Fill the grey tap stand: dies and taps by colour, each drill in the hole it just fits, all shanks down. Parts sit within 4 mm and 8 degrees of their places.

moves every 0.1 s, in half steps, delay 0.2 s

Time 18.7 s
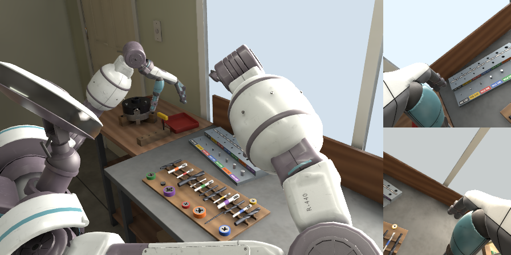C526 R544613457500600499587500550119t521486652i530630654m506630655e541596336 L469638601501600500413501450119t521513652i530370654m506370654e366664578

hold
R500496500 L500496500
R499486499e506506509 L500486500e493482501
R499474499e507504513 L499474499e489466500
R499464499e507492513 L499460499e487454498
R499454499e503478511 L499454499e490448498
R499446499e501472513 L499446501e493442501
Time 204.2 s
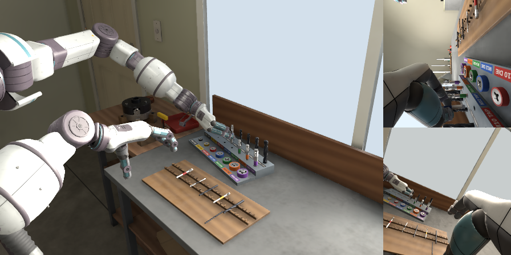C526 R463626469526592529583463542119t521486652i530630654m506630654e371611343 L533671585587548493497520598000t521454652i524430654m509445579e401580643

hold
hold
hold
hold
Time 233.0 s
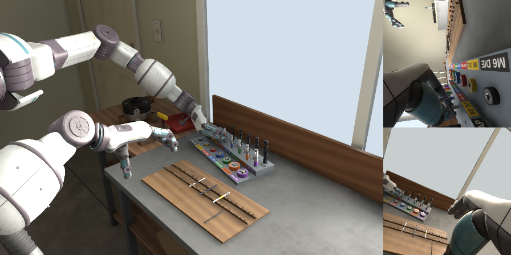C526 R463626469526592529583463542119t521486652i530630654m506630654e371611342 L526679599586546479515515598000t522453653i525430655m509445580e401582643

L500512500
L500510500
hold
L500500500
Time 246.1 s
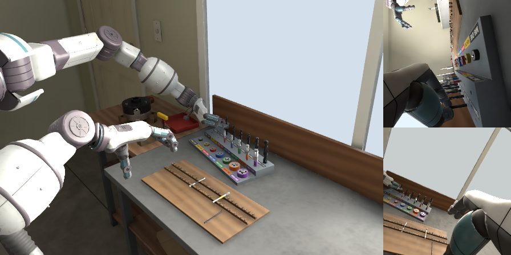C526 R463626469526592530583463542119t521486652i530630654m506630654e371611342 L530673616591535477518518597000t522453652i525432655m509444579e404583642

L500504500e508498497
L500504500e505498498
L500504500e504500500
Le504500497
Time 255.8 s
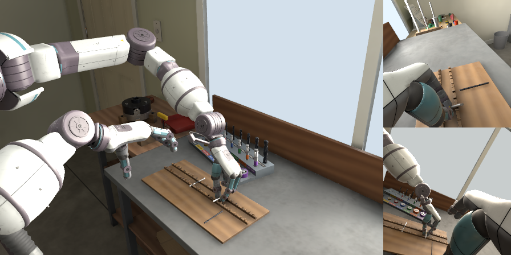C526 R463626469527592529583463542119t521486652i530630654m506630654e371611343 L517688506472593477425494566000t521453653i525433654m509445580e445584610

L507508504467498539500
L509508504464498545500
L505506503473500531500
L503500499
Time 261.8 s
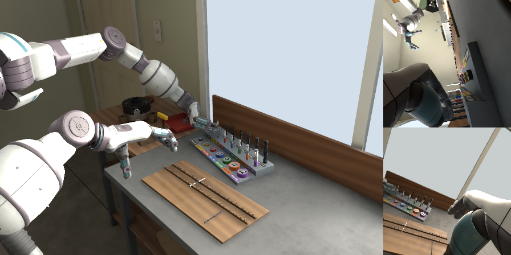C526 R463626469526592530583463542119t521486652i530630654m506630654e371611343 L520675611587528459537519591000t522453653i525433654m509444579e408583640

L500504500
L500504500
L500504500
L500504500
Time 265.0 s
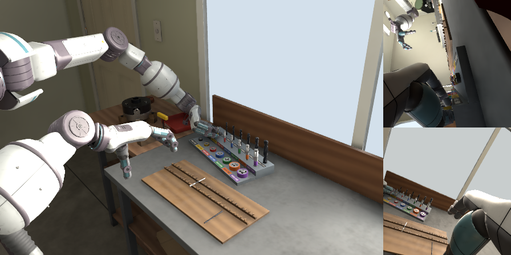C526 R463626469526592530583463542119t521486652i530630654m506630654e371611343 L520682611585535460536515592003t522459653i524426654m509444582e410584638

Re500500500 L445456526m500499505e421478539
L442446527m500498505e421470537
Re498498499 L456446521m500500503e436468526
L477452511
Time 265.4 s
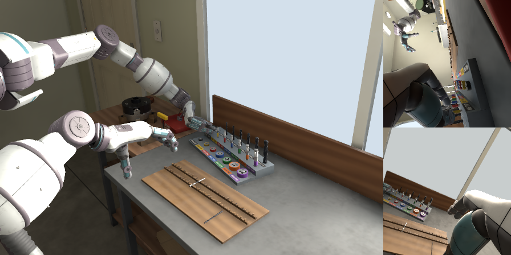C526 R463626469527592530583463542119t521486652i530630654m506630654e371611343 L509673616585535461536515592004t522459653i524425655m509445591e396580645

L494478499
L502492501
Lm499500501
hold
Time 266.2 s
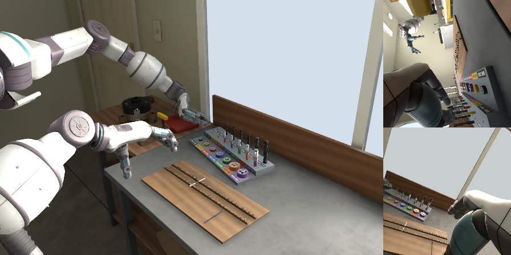C526 R463626469527592530583463542119t521486652i530630654m506630654e371611343 L508668617585535461536515592003t522459653i524425655m508446593e390577647

L500500500t499522504i498474503
Lt500537502i498457500
Lt501543498i499455496
Lt501536495i500469494
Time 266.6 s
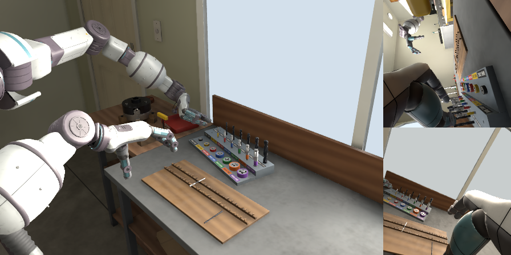C526 R463626469526592530583463542119t521486652i530630654m506630654e371611343 L508668617585535461536515592034t521478657i522401658m508446593e390577647

hold
hold
hold
hold
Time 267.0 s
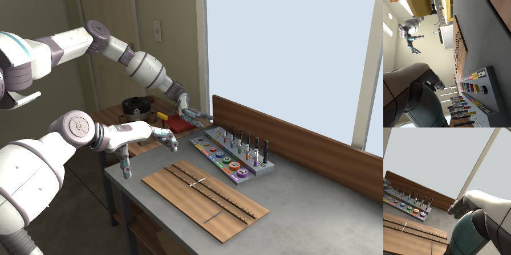C526 R463626469526592530583463542119t521486652i530630654m506630654e371611343 L508668617585535461536515592082t522513652i522375654m508446593e390577647

L501500476504510504500t500491501i500504500
L501500449509520509500t500488501i500507500
L502500419514534512500t499486501i499509500
L501502398520546514500t499488501i499507499
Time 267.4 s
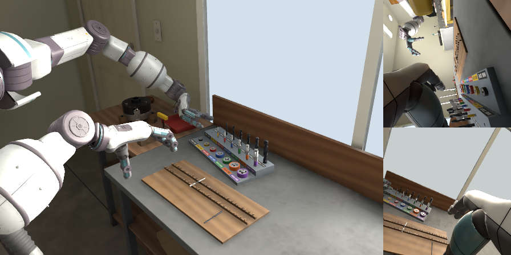C526 R463626469527592529583463542119t521486652i530630654m506630654e371611343 L508668612581539456542514590072t522506653i522381656m508446593e392577647

L501502380524556514500t500488500i500507499
L504504370525562512500t500489500i500508500
L503504363526564511500t500489494i500510496
L502504360527564509500t502489488i501511491
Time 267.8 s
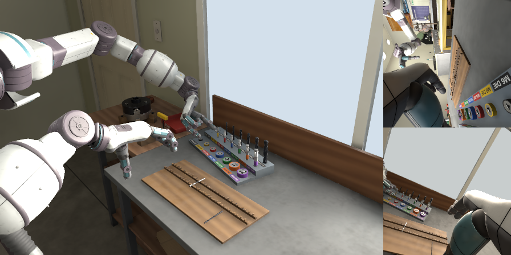C526 R463626469527592529583463542119t521486652i530630654m506630654e371611343 L506670585554555436574505567051t521490653i521392655m508446593e403579642

L502502360529564505500t502490484i502510485
L503502359530564502500i503509484
L502502356532564498500t501494491i502509489e606510421
L500504355533562496500t501492495i502509495e604502413
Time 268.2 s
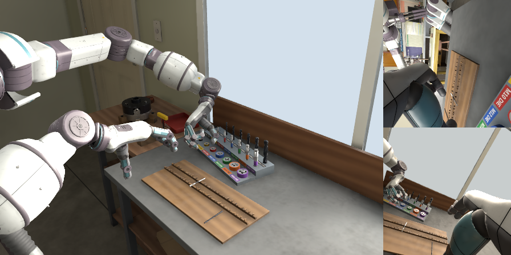C526 R463626469526592529583463542119t521486652i530630654m506630654e371611343 L505671557523570432596497529032t524478637i524407638m508446593e422583631

L501502353533560492500t500490497i501510499e607496401
L499502354536560491500t500491499i501510500
L497502353539558488500
L495502352540556486500t501496500i501505500
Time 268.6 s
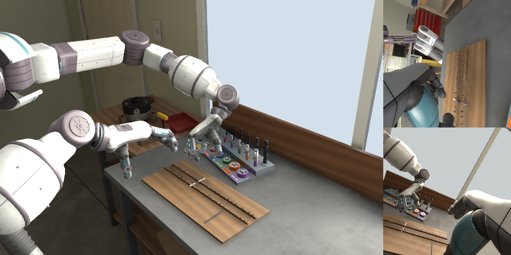C526 R463627469526592529583463542119t521486652i530630654m506630654e371611343 L504673528501584446598490485015t524468634i526419636m508446593e443583612

L493506352543554486500t500494500i500504500e593482348
L492508353546552485500t500502499i500501499e590478328
L493510360546550485500t500501498i501505498m501500498e576482319
L492518371546544485500t500501500i500502500m501500500e559492317
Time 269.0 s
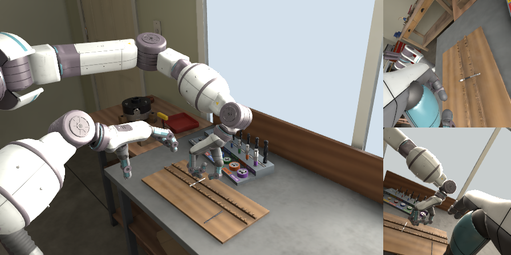C526 R463626469527592529583463542119t521486652i530630654m506630654e371611343 L503674503495595470586490451009t524463634i526422635m508446593e462580582

L493524392540536486500t500497500e541500333
L493534416533528487500t500496501e525510356
L494544450522518491500t500495500
L497542479512510495500t500498499i500502499m499500499
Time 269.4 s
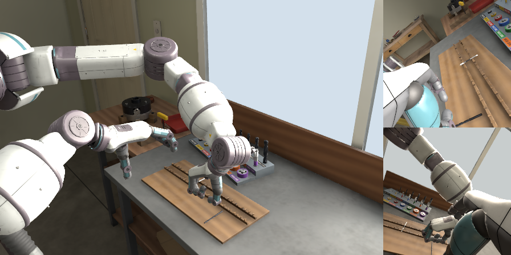C526 R463627469526592530583463542119t521486652i530630654m506630654e371611343 L502679482499600499570500428008t524463633i526424635m509446593e471581548

L499530497505504498500t500499500i500499500m499500500
L499512502t500499500i500499500
hold
hold
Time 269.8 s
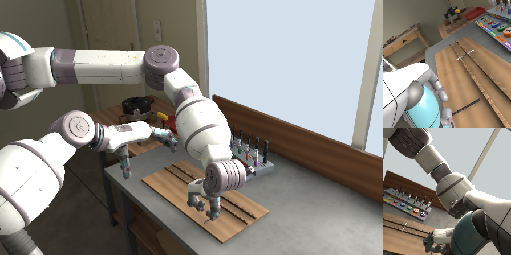C526 R463626469526592529583463542119t521486652i530630654m506630654e371611343 L501685479501600505566503425005t524461633i527424635m508446593e471584541

L502512496
L504524493
L503534495
L501534498
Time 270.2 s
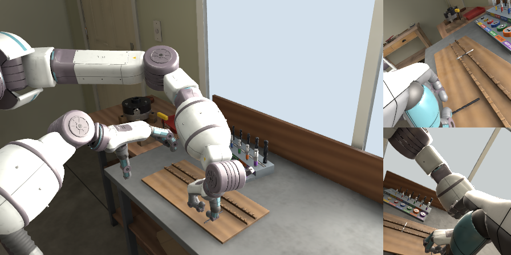C526 R463626469527592529583463542119t521486652i530630654m506630654e371611343 L502687479502600505566503425005t524460633i527424635m508446593e471585539

L500530500
L498520499497500501500
L498510499
hold
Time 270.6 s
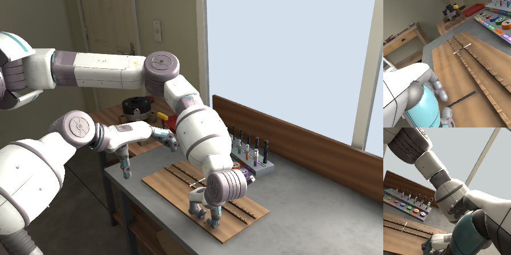C526 R463626469526592529583463542119t521486652i530630654m506630654e371611343 L502693478501600505566503425005t524460633i527424635m508446593e471589538

hold
Lt500497500i500503500
Lt500495500i501505500
hold
Lt500496500i501505500
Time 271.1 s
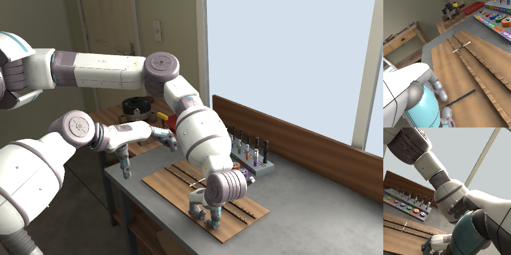C526 R463626469526592530583463542119t521486652i530630654m506630654e371611343 L502694478501600504566502425002t524458633i527426635m508446593e471589538

Lt500497500i500505500
Lt500497500
Lt500497500i500505500
Lt500496500
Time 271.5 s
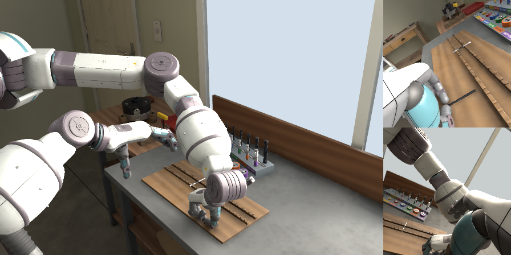C526 R463626469526592530583463542119t521486652i530630654m506630654e371611343 L502694478501600504566502425000t524454633i527431635m508446593e471589538

Lt500496500
Lt500501500i500501500
Lt500499498i500503498m500500499
Lt501496497i501505497m501500496
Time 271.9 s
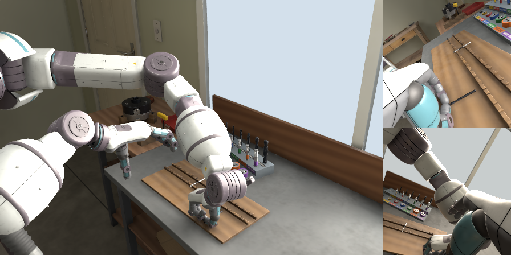C526 R463626469527592530583463542119t521486652i530630654m506630654e371611343 L502693478501600504566502425000t524452634i527433636m508446593e471589538

Lt501494497i501506497
Lm500500496
Lm500500496
Lm500500496
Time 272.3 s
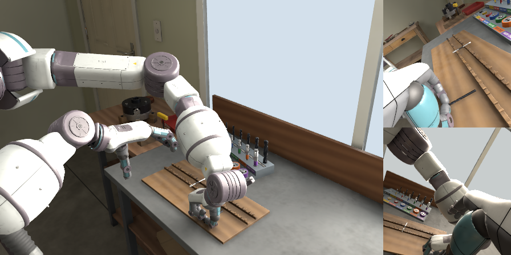C526 R463626469526592530583463542119t521486652i530630654m506630654e371611343 L502694478501600504566502425000t524452633i528434635m509446589e471589538

Lm500500496
Lm500500496
hold
L500494500m500500496
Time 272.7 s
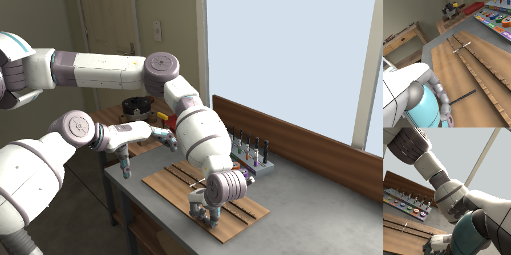C526 R463626469527592530583463542119t521486652i530630654m506630654e371611343 L502694478501600504566502425000t524452633i528434635m509446584e471589538

L500478500
L500456504493498501500
L499432511479494505500m500499498
L497416523463490511500e491456607
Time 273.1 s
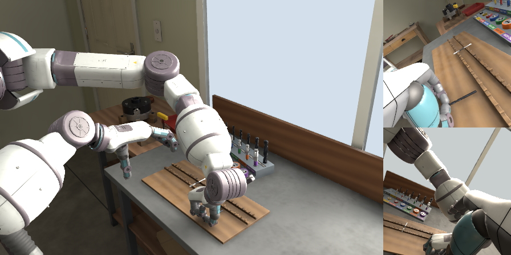C526 R463626469526592530583463542119t521486652i530630654m506630654e371611343 L501689478501600503566502425000t524452633i528434635m509446580e471586540

L493408537448484514500
L488406552439478519500
L485404562437474523500
L485410575437470527500
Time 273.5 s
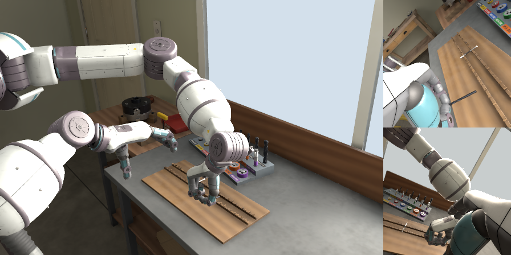C526 R463626469527592530583463542119t521486652i530630654m506630654e371611343 L500672483494596471574485435000t524452633i528434635m509445579e467579567

L487420589439468528500
L494438611441464529500e411512652
L502456626445462531500e406514636
L511474639448458532500e406518617
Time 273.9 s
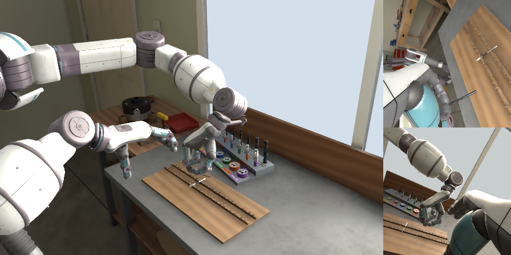C526 R463626469527592530583463542119t521486652i530630654m506630654e371611343 L497654499490574434589477461000t524452633i528434635m509445579e452581600

L516488644453456532500e414518596
L519498646460454531500
L518506643466452528500
L518504643470450525500
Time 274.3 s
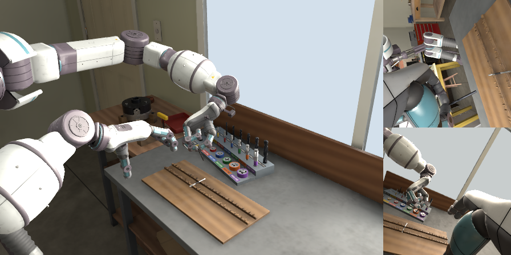C526 R463627469526592530583463542119t521486652i530630654m506630654e371611343 L500650526500548412599491495000t524452633i528434635m509445579e434584621

L517504642475450523500
L515504641480448522500
L516504638485446517500
L516504635489444513500
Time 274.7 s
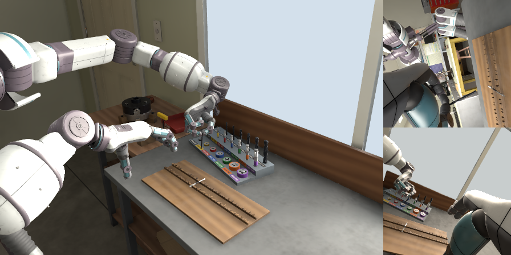C526 R463626469527592530583463542119t521486652i530630654m506630654e371611343 L504650555525534409595509530000t524452633i528434635m509445579e420584632

L516502633491444509500
L519504632496442503500
Re500500500 L525508631499440497500e426474537
L529510626503438490500
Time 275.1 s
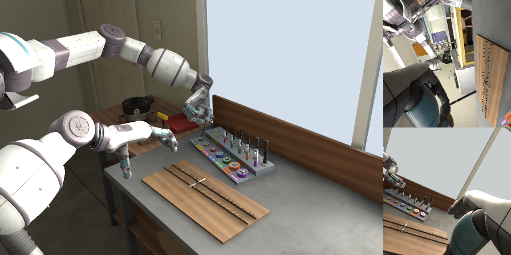C526 R463626469527592530583463542119t521486652i530630654m506630654e371611343 L509650583557531424575518563000t524452633i528434635m509445579e405579641

L534514620504438487500
L536522612506440483500
L540530600506442479500
L539536584507448477500
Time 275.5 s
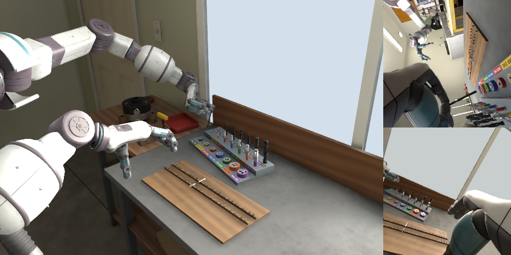C526 R463626469527592530583463542119t521486652i530630654m506630654e371611343 L517652609585526455544512589000t524452633i528434635m509445579e394575646

L534540566509458478500
L526542546509468482500
L518538527506478487500
L510530512503486490500
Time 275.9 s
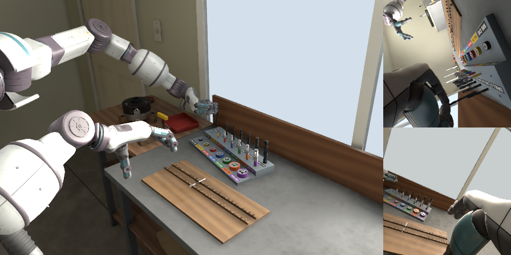C526 R463626469526592530583463542119t521486652i530630654m506630654e371611343 L525659626598514483516503599000t524452633i528434635m509445579e393576646

L504522504i502506496m500499500
L501514498501496498500
hold
hold
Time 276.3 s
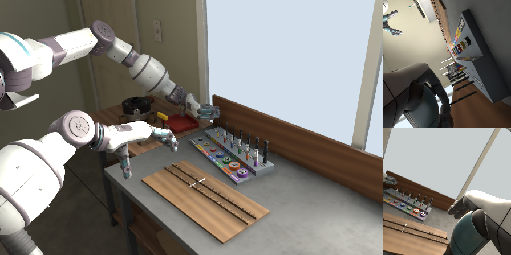C526 R463626469526592529583463542119t521486652i530630654m506630654e371611343 L526664628599509490510502599000t525452633i529434635m509444579e396578645

hold
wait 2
L503502499
L503504499498500499500
L503506499496500498500
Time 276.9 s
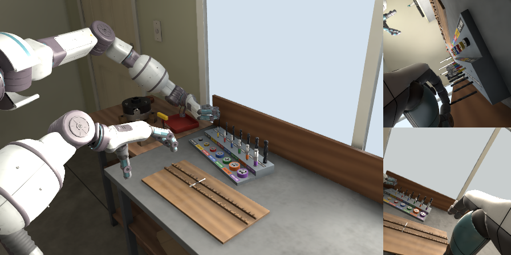C526 R463626469526592530583463542119t521486652i530630654m506630654e371611343 L526664627599510490510501600000t525452633i529434635m509444579e396578645

L503508499497500496500
L503508499497500496500
L501506498
L501504498498500499500
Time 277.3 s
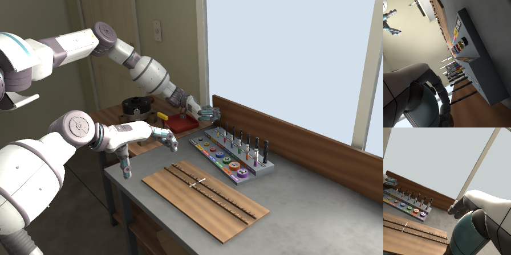C526 R463626469526592529583463542119t521486652i530630654m506630654e371611343 L527666627599507490510503599000t525452633i529434635m509444579e398579644

hold
hold
hold
hold
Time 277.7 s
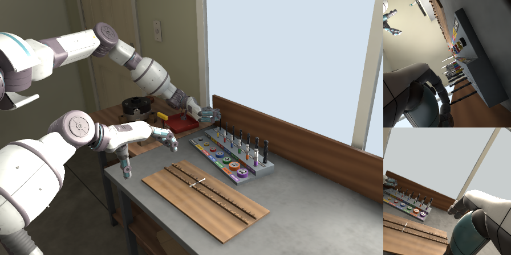C526 R463626469526592530583463542119t521486652i530630654m506630654e371611343 L527666627599507490510504599000t525452633i529434635m509444579e399579644

hold
L500502500
L499504502498500499500
hold
L500504500
hold
L500502500
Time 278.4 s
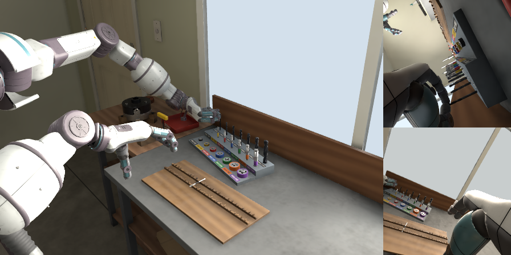C526 R463626469526592530583463542119t521486652i530630654m506630654e371611343 L527667627599507490510505599000t525452633i529434635m509444579e400580644

L500504500
L500508500503500504500
L500510500504500504500
L500510500504500506500
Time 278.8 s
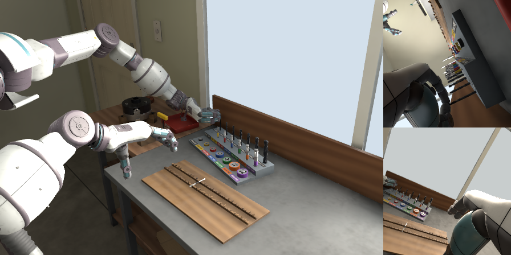C526 R463626469526592530583463542119t521486652i530630654m506630654e371611343 L527668627599507490510504599000t525452633i529434635m509444579e400580643

L500510500504500506500
L500510500505500507500
L500510500505500507500
L500510500505500507500
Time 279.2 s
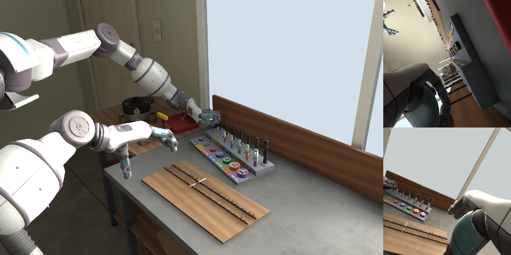C526 R463626469526592530583463542119t521486652i530630654m506630654e371611343 L527670627599512490510502600000t525452633i529434635m509444579e400580644

L500510500504500506500
L500512500505500507500
L500512500505500507500
hold
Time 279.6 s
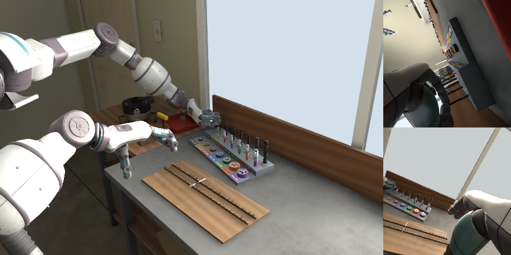C526 R463626469526592530583463542119t521486652i530630654m506630654e371611343 L527672627598517491510499600000t525452633i529434635m509444579e400579644

hold
hold
Lt501497499i500503498
Lt499500500i500501500
Lt500501500i500499500
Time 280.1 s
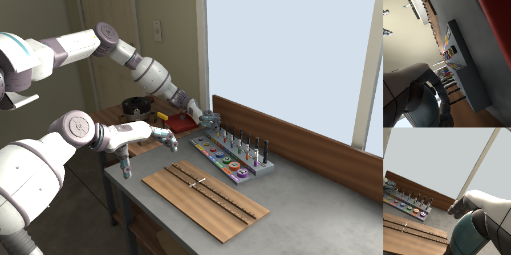C526 R463626469526592530583463542119t521486652i530630654m506630654e371611343 L527673627598518491510497600000t525452633i529434635m509444579e400579644

Lt500501500
Lt500502500i500498500
Lt500505500i499494500m500501506
Lt500507500i498491500m500502509
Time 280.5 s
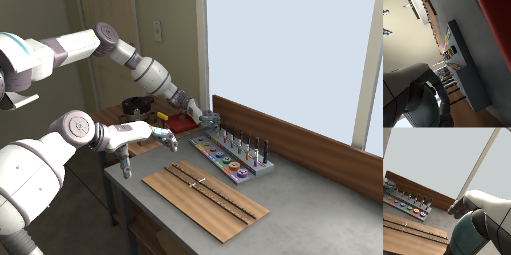C526 R463626469526592530583463542119t521486652i530630654m506630654e371611343 L527673627598519491510497600000t525453633i529433635m509444579e400579644

Lm500502509
Lm500500507
Lm500500505
L488494501m500499504e481496506
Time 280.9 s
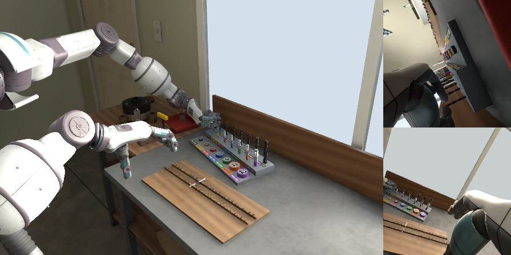C526 R463626469526592530583463542119t521486652i530630654m506630654e371611343 L527673627598519491510497600004t525460633i527424635m509446588e400579644

L467480504e456488521
L446462505e431476526
L437446506m500500501e417466528
L442450505i499500500e424470523
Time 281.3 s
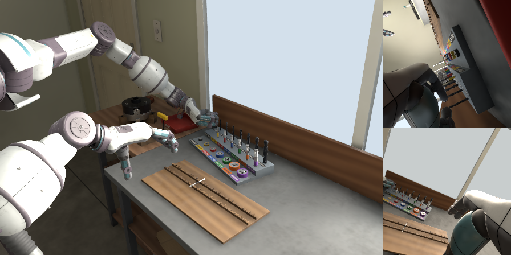C526 R463626469527592530583462542119t521486652i530630654m506630654e371611343 L522669628598518492509497600005t525460633i527424635m509445592e392577647

L467452504e444476514
L488466501e470486507
hold
L500496500
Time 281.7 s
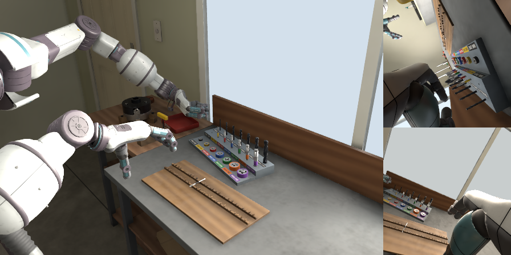C526 R463626469527592530583463542119t521486652i530630654m506630654e371611343 L513660629598519492509497600005t525460633i526424635m509446593e380572650

hold
hold
hold
hold
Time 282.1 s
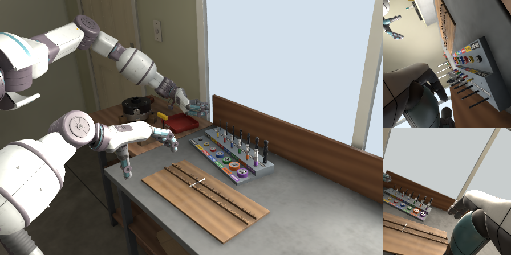C526 R463626469526592530583463542119t521486652i530630654m506630654e371611343 L513660629598519491509497600005t525460633i526424635m509446593e379572650

Lt500501502i500498503
Lt500509511i497488513
Lt500528519i495468519
Lt499544518i496455515
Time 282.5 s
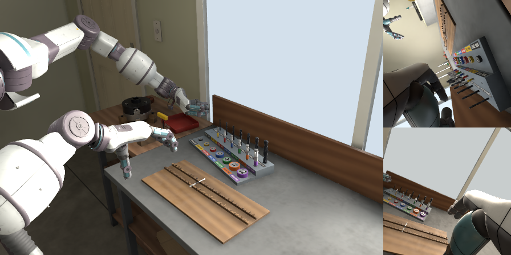C526 R463626469526592530583463542119t521486652i530630654m506630654e371611343 L513660629598519491510497600009t524462636i526421640m509445593e379572650

Lt500538510i498461505
Lt498529500i500481499
Lt497513498i500492498
Lt497507498
